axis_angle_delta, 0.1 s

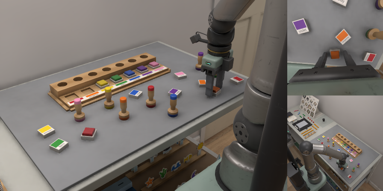R 289 -154 888, 0 0 -100, 18 -98 0, 54. Camera -229 556 1371, 67 -54 -51, -64 -77 -1

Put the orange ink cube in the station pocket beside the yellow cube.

position: 0.0 0.0 0.0; gripper: 2.2
